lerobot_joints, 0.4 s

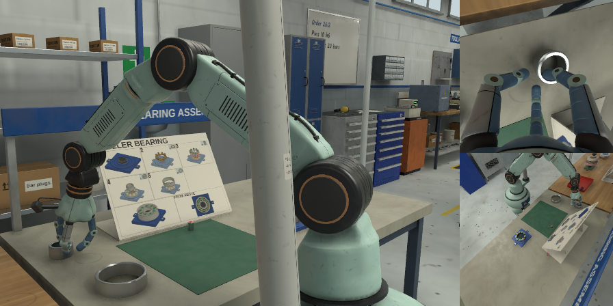R joints -19 43 83 -4 32 64, 605 207 913, 26 9 -96, 72 -68 13, 27, tips 0 -22 146, 18 11 146, -19 11 147. Torso joints 294. Base. Camera -396 603 1327, 71 -68 -17, -69 -72 1
{"j1.pos": -18.5, "j2.pos": 42.7, "j3.pos": 83.3, "j4.pos": -3.9, "j5.pos": 32.0, "j6.pos": 63.6, "grip.pos": 19, "thumb_x.pos": 0.0, "thumb_y.pos": -22.1, "thumb_z.pos": 146.4, "index_x.pos": 18.1, "index_y.pos": 10.6, "index_z.pos": 145.8, "middle_x.pos": -19.2, "middle_y.pos": 10.9, "middle_z.pos": 146.6, "t1.pos": 294.4, "forward.pos": 0.0, "left.pos": 0.0, "turn_left.pos": 0.0}

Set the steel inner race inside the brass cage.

{"j1.pos": -18.6, "j2.pos": 40.5, "j3.pos": 82.9, "j4.pos": -3.7, "j5.pos": 34.7, "j6.pos": 63.4, "grip.pos": 20, "thumb_x.pos": 0.0, "thumb_y.pos": -21.5, "thumb_z.pos": 146.6, "index_x.pos": 19.2, "index_y.pos": 10.7, "index_z.pos": 146.9, "middle_x.pos": -19.5, "middle_y.pos": 11.0, "middle_z.pos": 146.7, "t1.pos": 294.4, "forward.pos": 0.0, "left.pos": 0.0, "turn_left.pos": 0.0}
